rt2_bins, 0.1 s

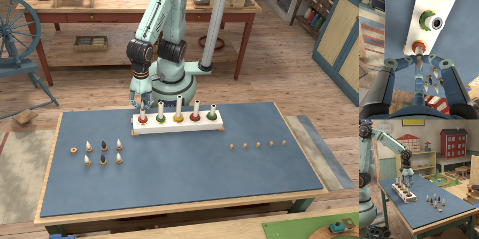R 299 -169 144, 0 0 -100, 98 -21 0, 13, tips 0 -14 146, 12 7 147, -13 7 146. Base. Camera 1191 -202 913, -71 16 -69, 16 99 6

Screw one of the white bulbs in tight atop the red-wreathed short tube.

0 128 128 128 128 128 86 254 128 128 128 128 128 128 128 128 128 128 128 128
